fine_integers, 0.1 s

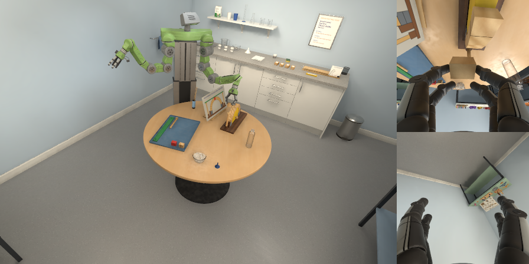R 267 -712 565, 24 -66 -71, 94 -3 35, 126, tips 18 -74 147, 18 74 147, -18 74 147, -18 -74 147. L 513 378 264, 42 -30 -86, 58 81 0, 41, tips 18 28 147, 18 -29 147, -18 -22 146, -18 23 146. Base. Camera 2306 -318 1332, -77 17 -61, 17 98 6
26686,-71248,56472,18179,15459,-3410,12610,1842,-7388,14666,1842,7368,14672,-1842,7368,14672,-1842,-7370,14671,51295,37841,26388,8040,24930,-2256,4110,1829,2768,14698,1842,-2943,14686,-1842,-2200,14573,-1842,2296,14575,0,0,0

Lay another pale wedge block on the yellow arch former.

26695,-71252,56470,18182,15463,-3425,12610,1842,-7381,14669,1842,7362,14675,-1842,7362,14674,-1842,-7362,14674,47939,42306,26277,8120,24484,-2513,2590,1829,2202,14599,1842,-2143,14586,-1842,-1944,14487,-1842,2096,14575,-3,2,1
